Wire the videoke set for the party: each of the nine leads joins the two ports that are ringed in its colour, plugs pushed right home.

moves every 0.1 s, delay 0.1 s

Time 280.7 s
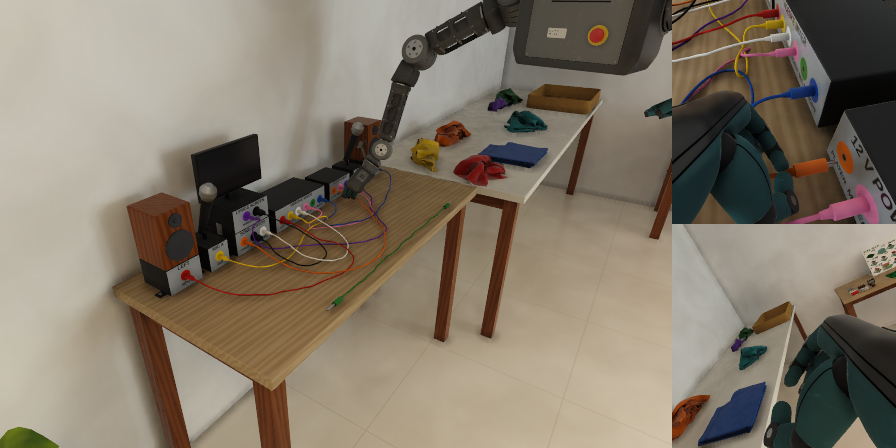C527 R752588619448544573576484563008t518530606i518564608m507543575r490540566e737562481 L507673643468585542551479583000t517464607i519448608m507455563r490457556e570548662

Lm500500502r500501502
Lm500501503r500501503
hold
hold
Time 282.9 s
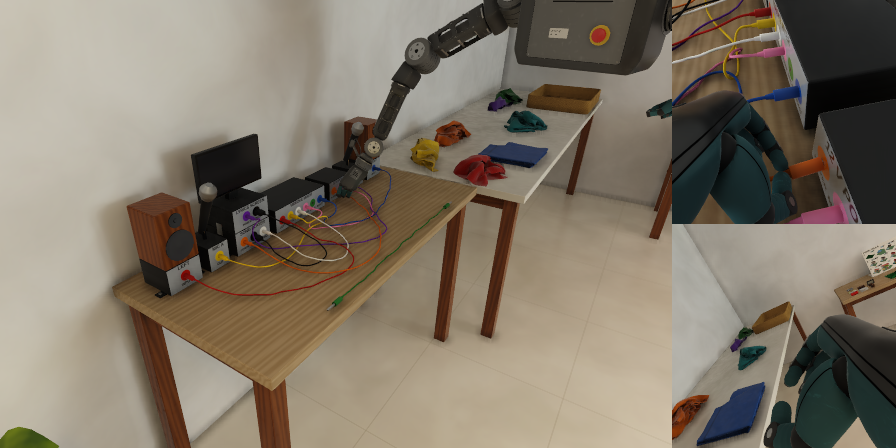C527 R753588618448545573576484563008t518530606i518564608m507543575r490540566e737562481 L503673646471588537548479586000t516463606i519447608m507455563r490457556e573549665

L487493511
L495497501
L497498499
hold
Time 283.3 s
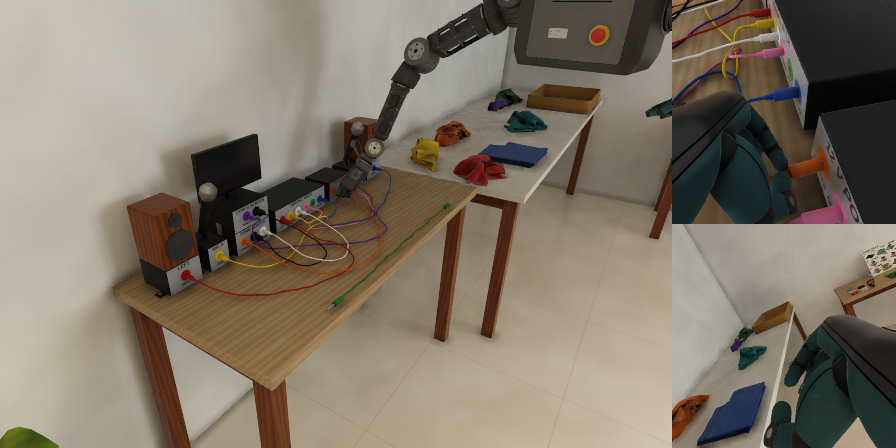C527 R752588619448544573576484563008t518530606i518564608m507543575r490540566e737562481 L503673645469587539549479585000t516464606i519447608m507455563r490457556e572549663

hold
L496498503
L494496505
L490493510
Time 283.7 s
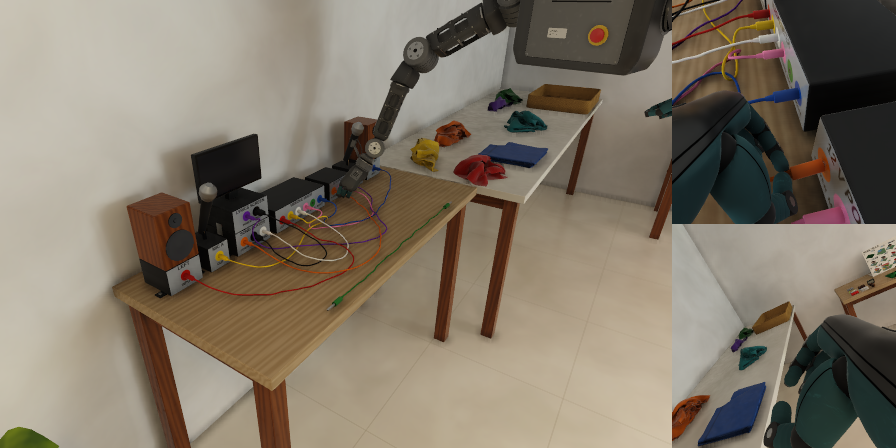C527 R752588619448544573576484563008t518530606i518564608m507543575r490540566e737562481 L503673645470587539549479585000t516464606i519448609m507455563r490457556e572549663

L485490516
L480489521
L476487527
L475486528
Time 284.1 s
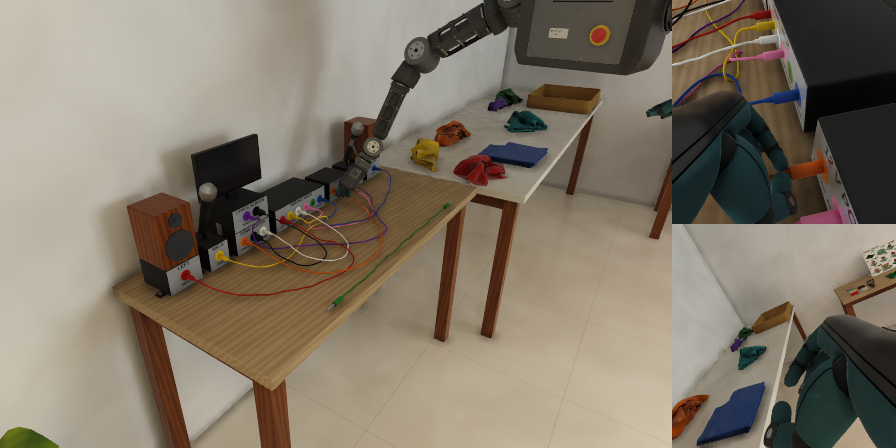C527 R753588618448545573576484563008t518530606i518564608m507543575r490540566e737562481 L502672645471588537547480586000t516463605i519446608m507455563r490457556e572549665

L476487526
L480489519
L486492513
L491495506501502503500
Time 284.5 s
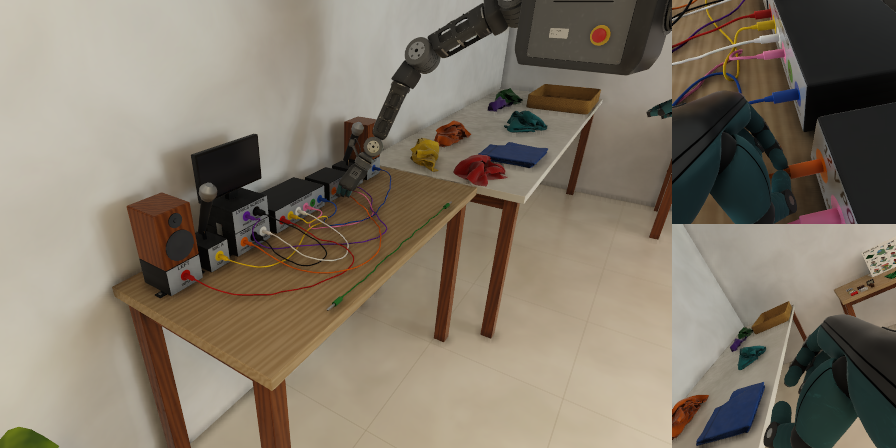C527 R752588619448545573576484563008t518530606i518564608m507543575r490540566e737562481 L502672645470587538548479585000t516463605i519446608m507455563r490457556e572548665

L496498501
L497499501
hold
L498499502
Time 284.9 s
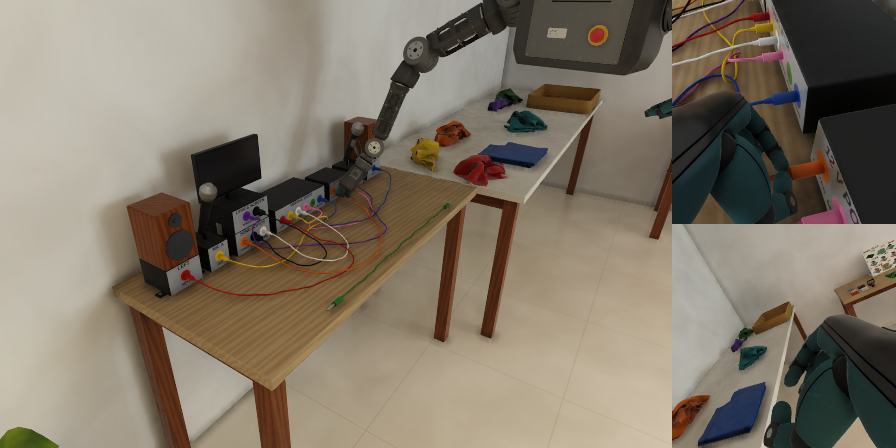C527 R752588619448544573576484563008t518530606i518564608m507543575r490540566e737562481 L502672645469587539549480585000t516464606i519447609m507455563r490457556e572549664

hold
Lt502493497i502507496
L498499501t501498499i501502499
L498499501t500501500i500499500
L498499500t499503500i499497500
L500497499t499506501i499494500
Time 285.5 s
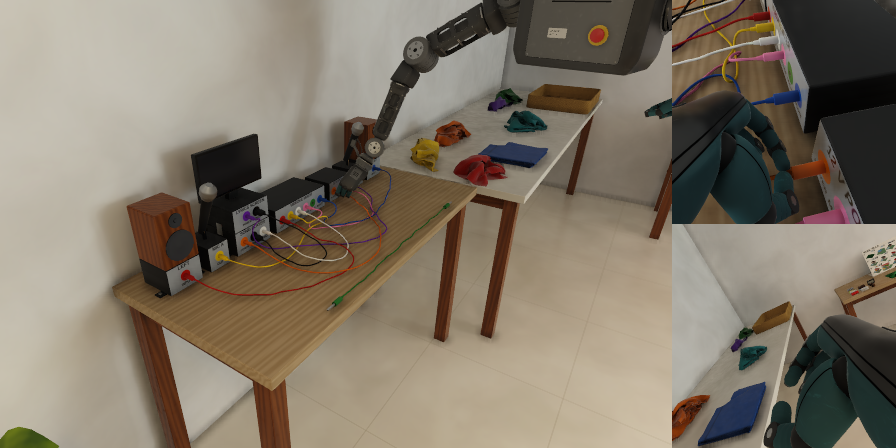C527 R752588619448544573576484563008t518530606i518564608m507543575r490540566e737562481 L502672645469587539549480585000t517464606i520447609m507455563r490457556e572549664

L503488496t500508501i498487499m500501505r500502504
L507479494t501503500i498490499m500500506r500503506
L515474492i499495499m500500506r500503507
L524474490500501500500m499500506r500501506
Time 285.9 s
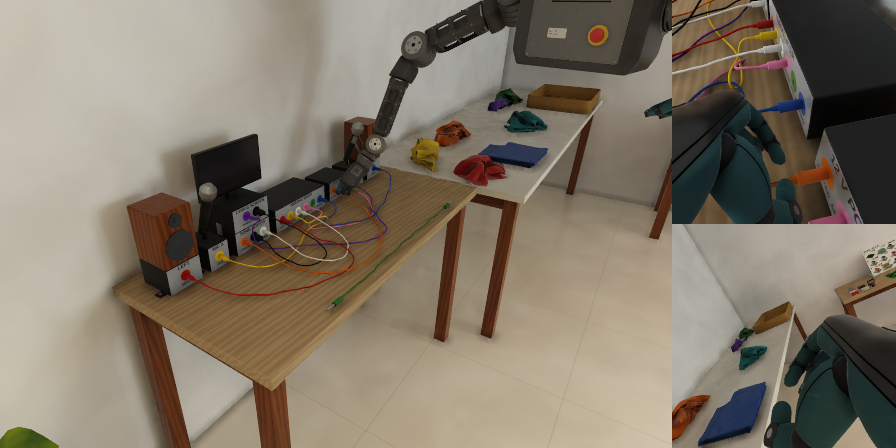C527 R751588619448544573576484563008t518530606i518564608m507543575r490540566e737562481 L504666643469587539549480585010t517470607i518436608m507456568r490460560e568540667

L529484489500509501500m499501505e501485514
L531495491500518502500e503500506
L539503491500524503500m500500502r500499501
L547504489499527504500
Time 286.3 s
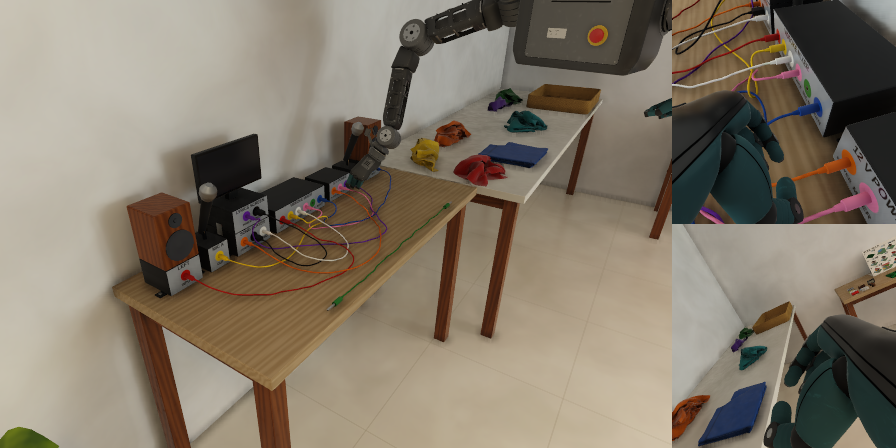C527 R752588619448544573576484563008t518530606i518564608m507543575r490540566e737562481 L517660640474586544564481575008t517470607i518436608m506457573r490460565e569537670

L551505489499529504500r500500501
L551505489500529504500
L551504489500529504500
L551504489500530504500
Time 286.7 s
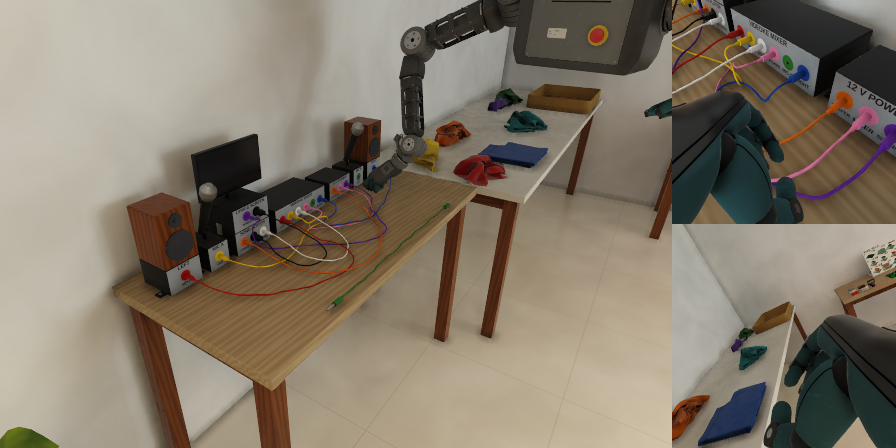C527 R752588619448544573576484563008t518530606i518564608m507543575r490540566e737562481 L539662635489586550590487542008t517469607i518436608m506457574r490460566e570545665

L551504490500530504500
L551504490500529504500
L551504490500529504500
L551505491500529504500e506520479
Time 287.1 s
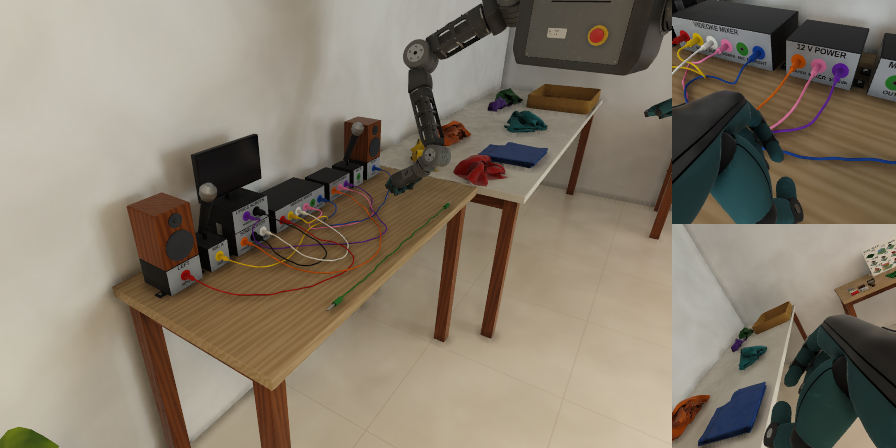C527 R752588619448544573576484563008t518530606i518564608m507543575r490540566e737562481 L562664632507586550600492500008t517469607i518436608m506457574r490460566e573554657

L551505491500529504500
L549504490500529504500
L545504492500527504500
L538505494500523503500
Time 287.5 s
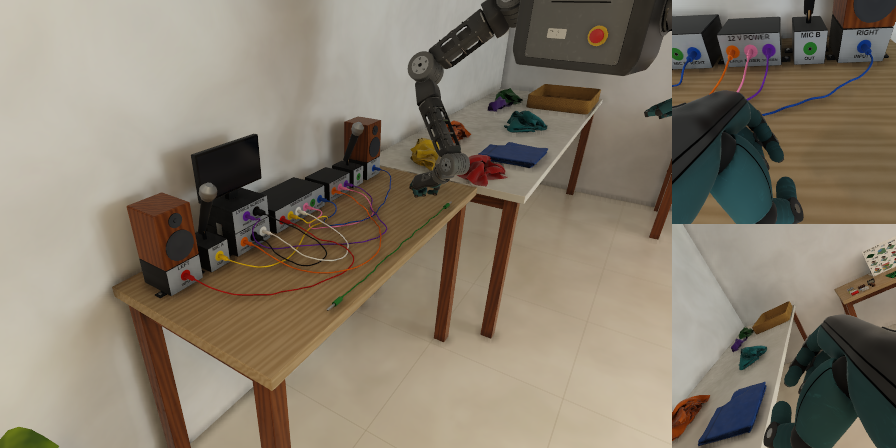C527 R752588619448544573576484563008t518530606i518564608m507543575r490540566e736562481 L585666628522587543591498458008t517469607i518436608m506457574r490460566e577562651

L528512496499516502500
L519520497499510501500
L510523498
L502521499500501500500
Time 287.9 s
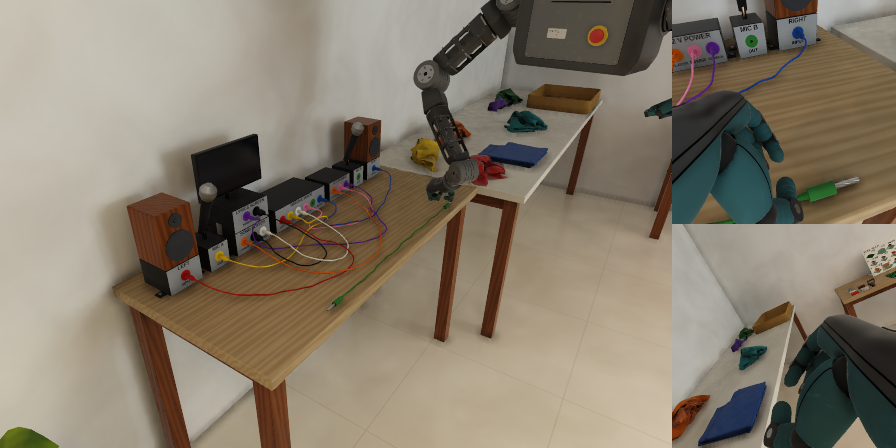C527 R752588619448544573576484563008t518530606i518564608m507543575r490540566e736562481 L596672626528588537580500439008t517469607i518436608m506457574r490460566e582568648

L499513500
L499505500
hold
hold
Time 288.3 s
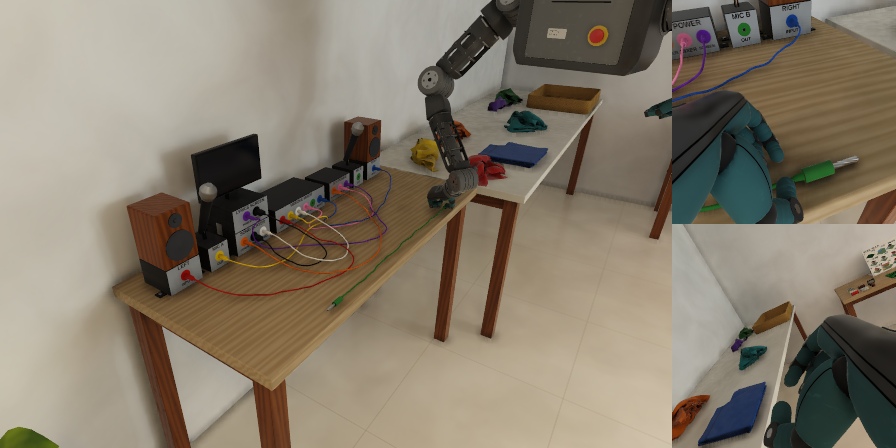C527 R752588619448544573576484563008t518530606i518564608m507543575r490540566e737562481 L596676626528588537579500439008t517469607i518436608m506457574r490460566e583570646

L503506504t500495500i500505500
L505513507500499500500
L505515507i500505500
L503512503i501505500
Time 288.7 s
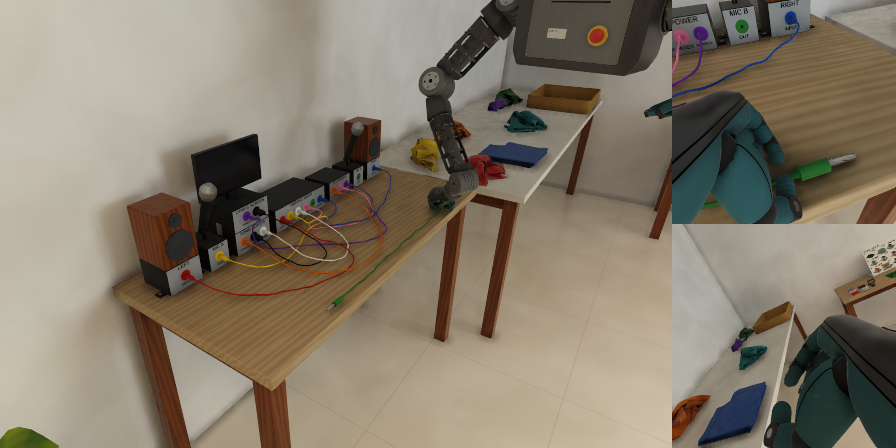C527 R752588619448544573576484563008t518530606i518564608m507543575r490540566e737562481 L597680628528588538580500440002t517465607i518440608m506457574r490460566e585572645

L501506500i501505500
Li500505500
Lt499504501i500504501
Li500504501
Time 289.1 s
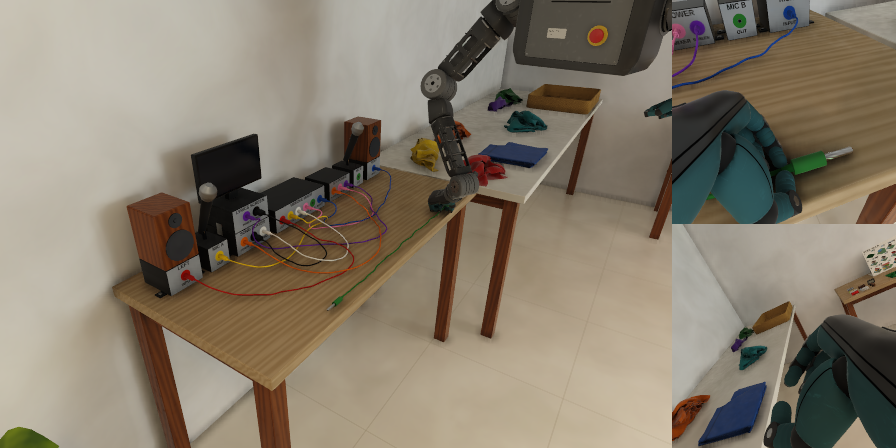C527 R751588619448544573576484563008t518530606i518564608m507543575r490540566e737562481 L598682628528588538580500440000t519464606i519445607m506457574r490460566e586572645

Lt499501500i500500501
Lt499497499i500500499m500500499r500500499
Lt499495498i500502498m500500497r500500497
Lt499496499
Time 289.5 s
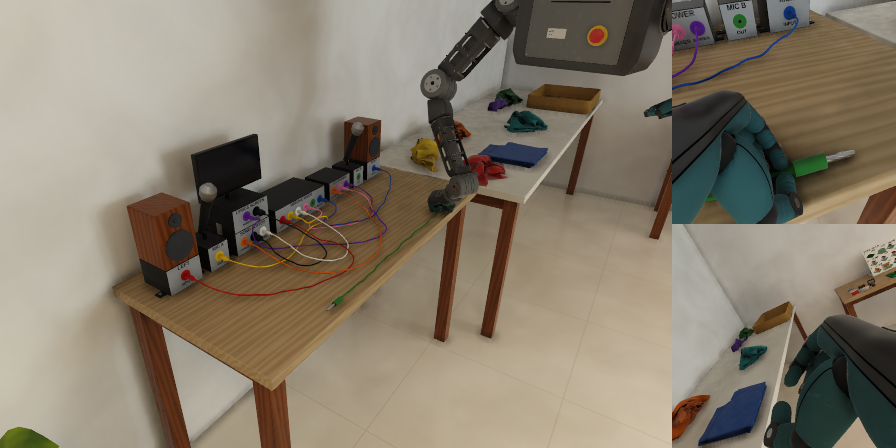C527 R751588619448544573576484563008t518530606i518564608m507543575r490540566e737562481 L598682628528588538580500440000t519465605i519446607m506456574r490460566e586572645

Lt499497499m500500497r500500497
Lt499497500m500500497r500500497
L501501500
L501498500m500500497r500500497
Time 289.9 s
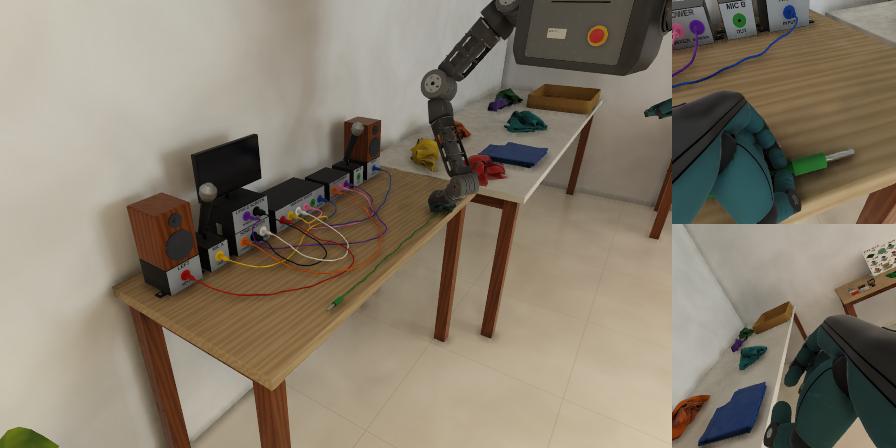C527 R751588619448544573576484563008t518530606i518564608m507543575r490540566e737562481 L598682628528588538580500440000t519464605i519447606m506456570r490460562e586572645

L501494500
L500489500m500500497r500499497
L499485500t500499500i500502500m500500497
L499484500m500499499r500498499
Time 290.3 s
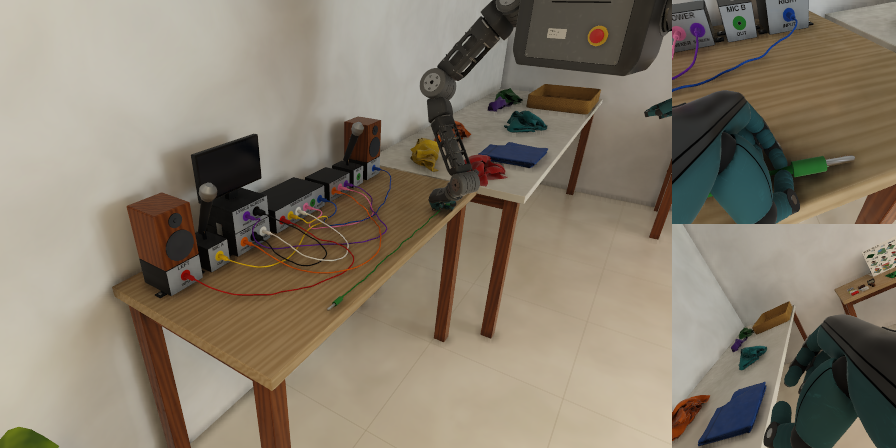C527 R752588619448544573576484563008t518530606i518564608m507543575r490540566e737562481 L598679628528588537580500440000t518463606i519446607m506456567r490459558e584570647

L500485500m500500501r500499501
L500490500t500498499r500500502
hold
hold
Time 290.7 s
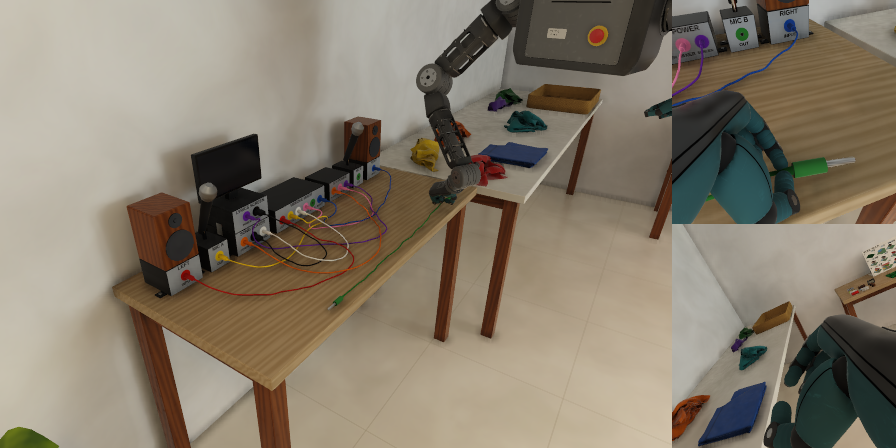C527 R752588619448544573576484563008t518530606i518564608m507543575r490540566e737562481 L598673628528588537580500440000t518464606i519446608m506456567r490458559e582568649

hold
hold
L500489500
L498479502500499500500t500497499i501503499m500500501
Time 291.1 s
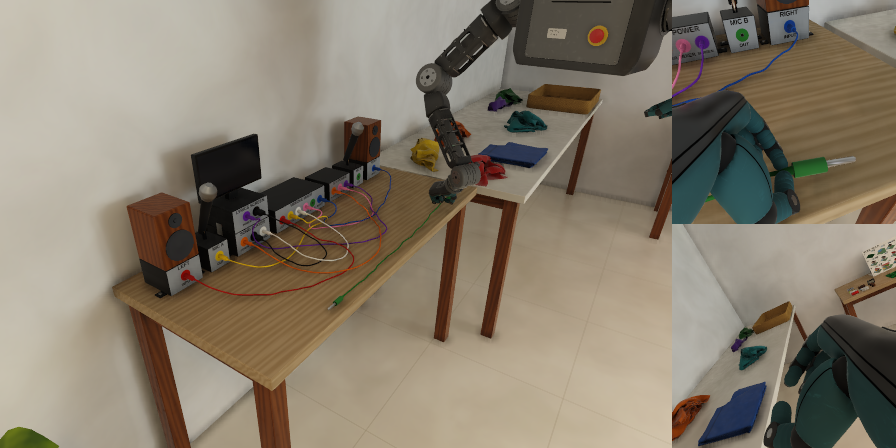C527 R752588619448544573576484563008t518530606i518564608m507543575r490540566e737562481 L598672628528588538580500440000t518464606i519446608m506456567r490459560e582567650

L492480507501493500500
L486488512501485500500
L480494517501478499500
L474497523502474499500m500500499
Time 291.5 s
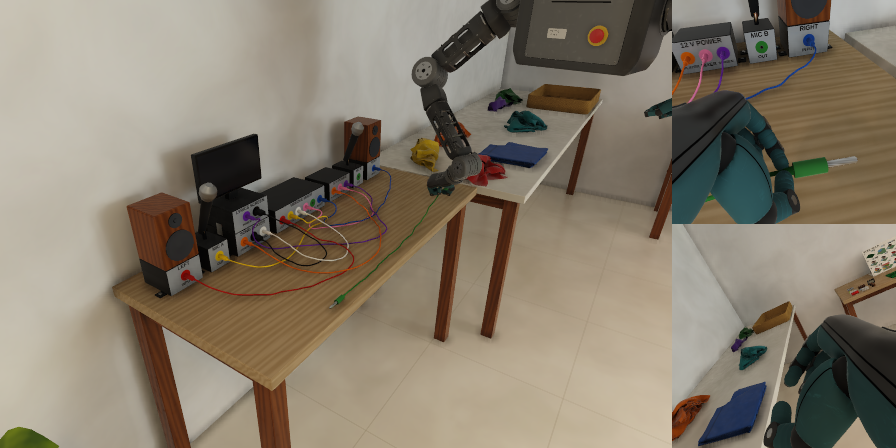C527 R752588619448544573576484563008t518530606i518564608m507543575r490540566e737562481 L592666633520588543590500457000t518464606i520447608m506456568r490459560e578562654

L471498526502472499500
L471498525501471499500
L471498526501470500500i500503498
L471498526501470500500t500496498i500504498r500499499
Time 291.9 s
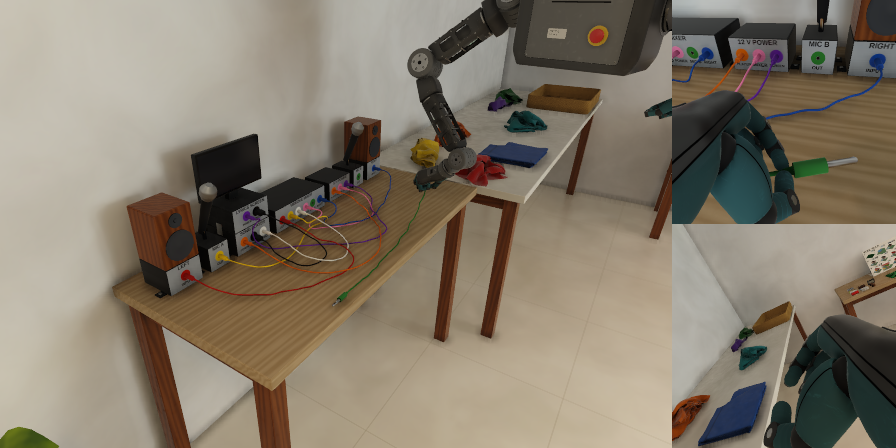C527 R752588619448544573576484563008t518530606i518564608m507543575r490540566e737562481 L578665644501587550600500499000t518464606i519447608m506456567r490459560e575555662

L472499526501471499500t500495498m500499498r500499498
L471498526501471499500i501505497
L471498527501471500500i501504498m500499498r500499498
L471498527501471500500t500495497i501505497m500500498r500499498
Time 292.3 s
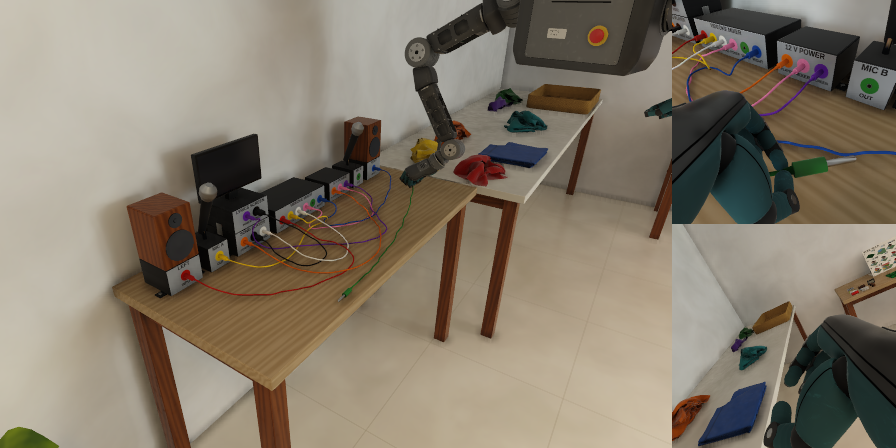C527 R752588619448544573576484563008t518530606i518564608m507543575r490540566e737562481 L565664655480586547591499541000t518463606i519447608m506455565r490458558e574546671

L471498527501471500500t501494497i501506497m500500498
L471498527501471500500t501493497
L473499525501471499500
L476500522501473499500
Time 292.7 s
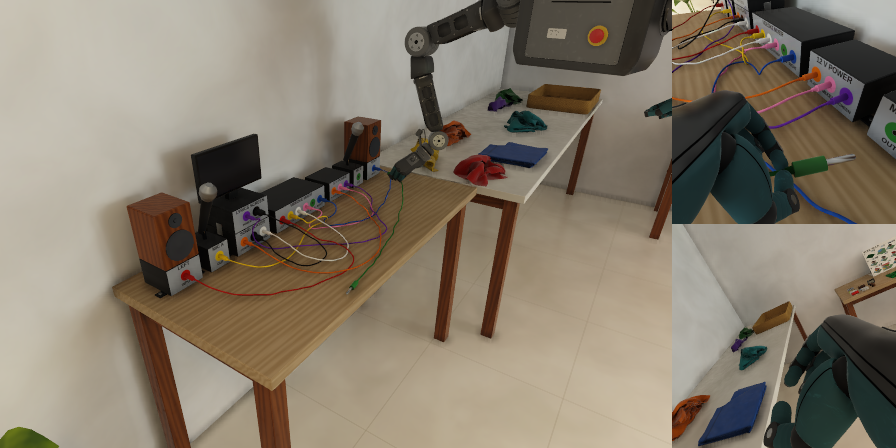C527 R752588619448544573576484563008t518530606i518564608m507543575r490540566e737562481 L552663665462585536566497575000t518463606i519447608m507455563r490457556e575537680

L477504520501480500500
L478509519500487500500t500495498i501505498
L480514515t500497498i501503498m500500501
L482517513500498500500m500500502r500501502
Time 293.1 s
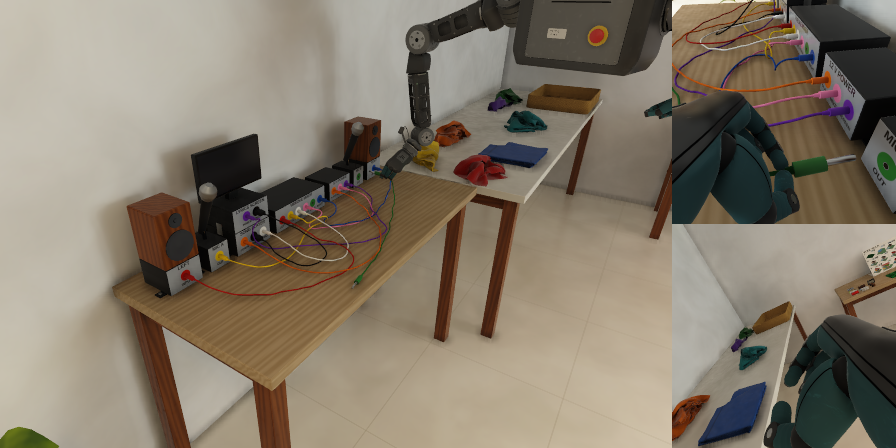C527 R752588619448544573576484563008t518530606i518564608m507543575r490540566e737562481 L542667673455585528548496587000t518463607i519447608m507455563r490457556e576538680

L485518510t500496498i500504498m500500503
L487515508i500505498m500500502
L493509505i500504498
hold
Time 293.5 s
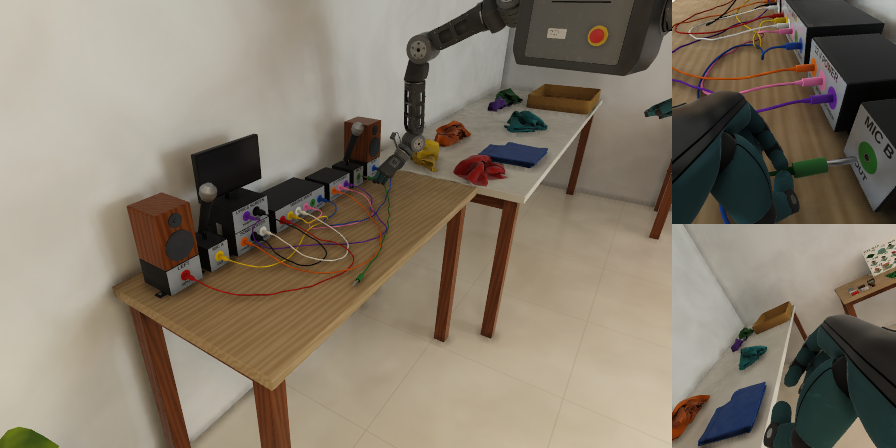C527 R752588619448544573576484563008t518530606i518564608m507543575r490540566e737562481 L537673676455585528548496588000t517464607i519447608m507455566r490458558e576545676

L500500500
Lm500500501r500500501
L499500500
L495499501499500498500
L491499503498500497500
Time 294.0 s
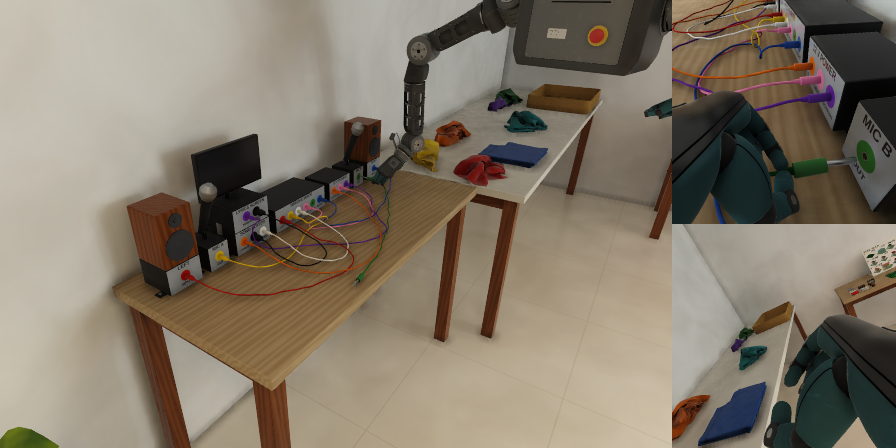C527 R752588619448544573576484563008t518530606i518564608m507543575r490540566e737562481 L537673676456585528548496588000t517464607i519447608m507456566r490458559e576545676

L490499505498500498500
L493500505
L494500504500500499500
L494500504
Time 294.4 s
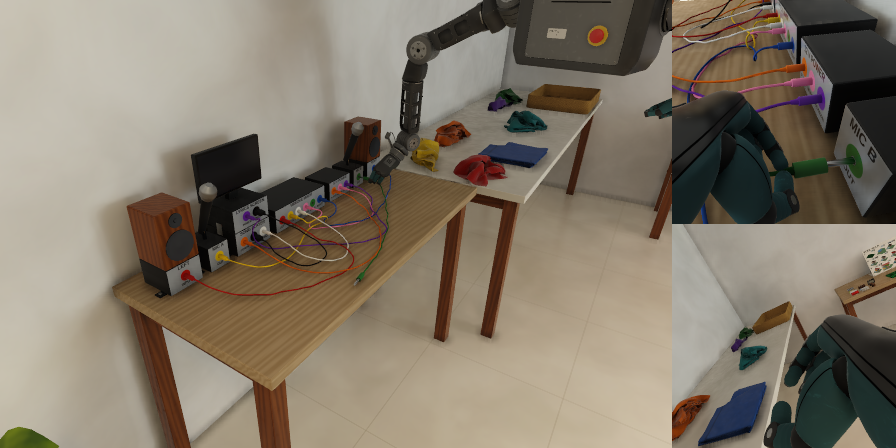C527 R752588619448544573576484563008t518530606i518564608m507543575r490540566e737562481 L533673678458587526548497588000t517464607i519447608m507456566r490458559e576544676

hold
L499500501
Lr500501500
hold
L499499502t501495497i501505497
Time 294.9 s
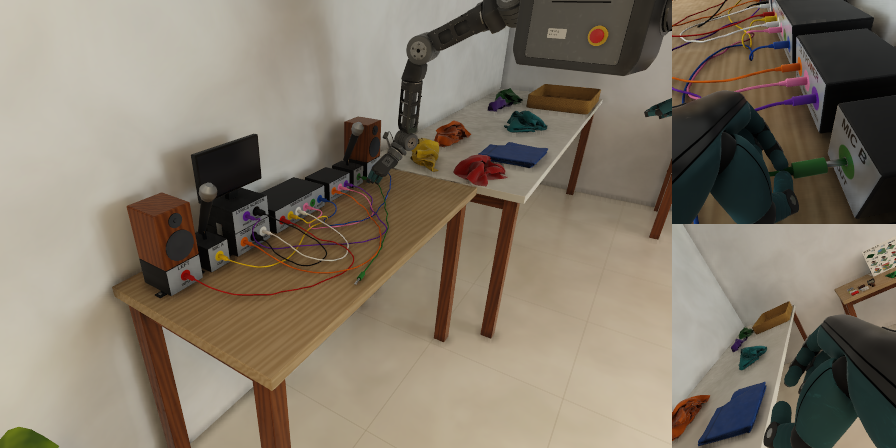C527 R752588619448544573576484563008t518530606i518564608m507543575r490540566e737562481 L532673679459587526548496588000t517463607i519447608m507456566r490458559e576545676

L496499504t501495498m500500499r500500499
L492499506t501494497r500499499
L487497511i501506497m500500498r500499498
L483495515t502493497m500500498r500499498
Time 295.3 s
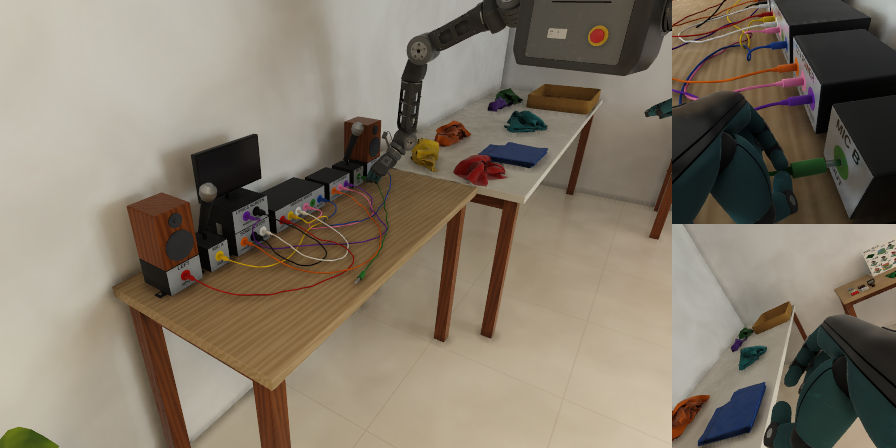C527 R752588619448544573576484563008t518530606i518564608m507543575r490540566e737562481 L530673680459587526548496588000t516463606i519447608m507456565r490458558e576545676

L482494518t502492496i501507496
L478491521i502508496m500499498
L479491520t503492496
L477488523
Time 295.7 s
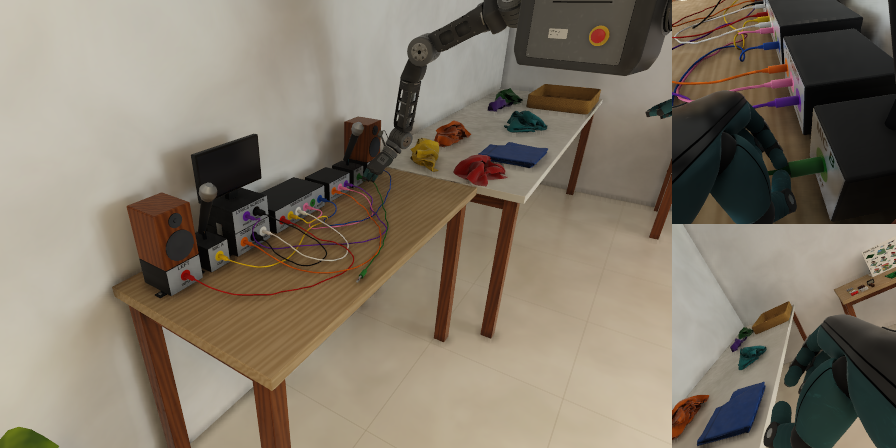C527 R753588618448545573576484563008t518530606i518564608m507543575r490540566e737562481 L528673682460588525547496588000t517462606i521446608m507455563r490457556e576545675

L475487524
L477487523
L485492514
L494496505
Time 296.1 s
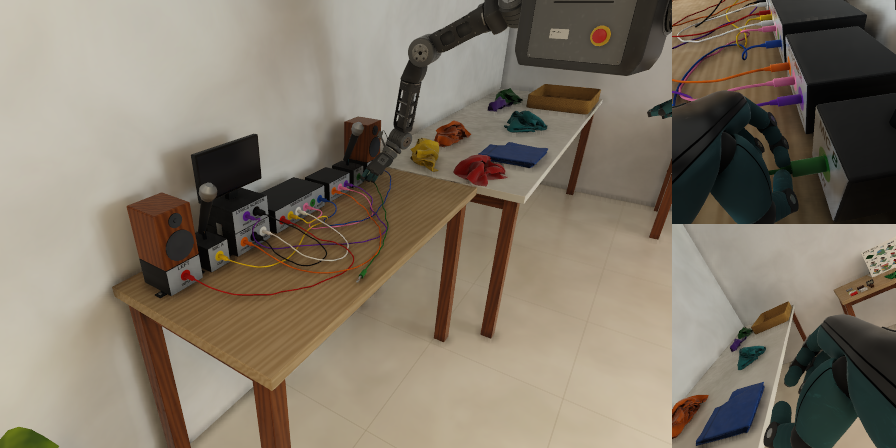C527 R753588618448545573576484563008t518530606i518564608m507543575r490540566e737562481 L528674682459588525547496588000t517463606i522446607m507455563r490457556e576545675

L496497503
L496498504
hold
hold
L496498504
